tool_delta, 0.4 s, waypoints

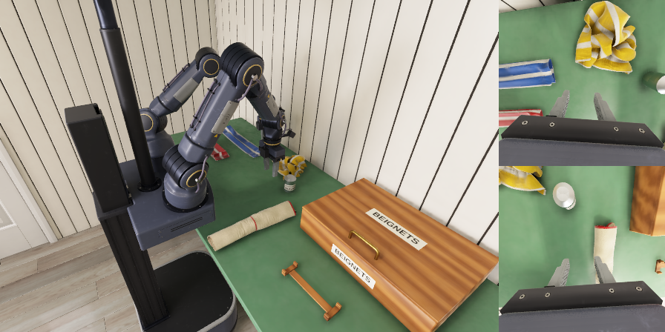R 83 613 908, 0 100 0, 53 0 -85, 47. L 79 638 1211, 3 100 9, 37 7 -93, 47. Base. Camera 794, 0 55 84, 100 1 0

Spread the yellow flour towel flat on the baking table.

R500500500 L516501524518518548497 B500500500
